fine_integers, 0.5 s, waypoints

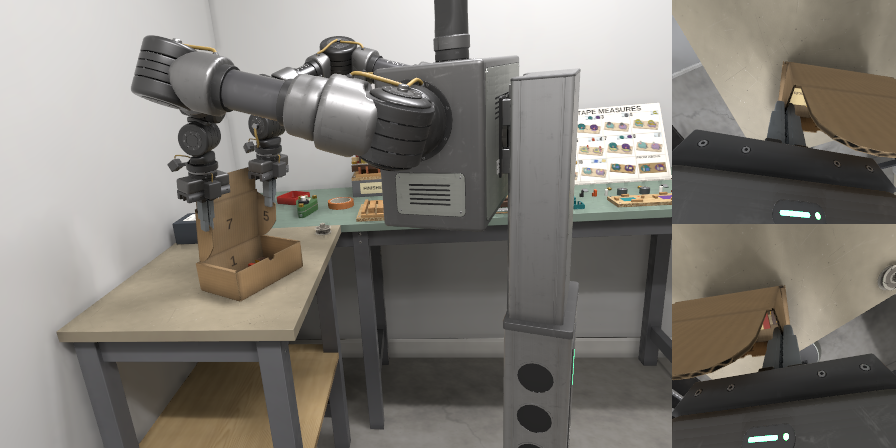R 571 -77 1060, 15 -2 -99, -6 -100 2, 2. L 602 133 1059, 15 -2 -99, -24 -97 -2, 2. Base. Camera -197 921 1365, 48 -83 -30, -88 -47 -10
57117,-7651,105956,31108,-945,2398,172,60233,13339,105922,-31093,3733,-2368,173,0,0,0

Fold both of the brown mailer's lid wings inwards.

53428,-6457,102212,30099,-2917,7635,33,56426,13364,102286,-30936,1592,-7780,6,-9,0,-2
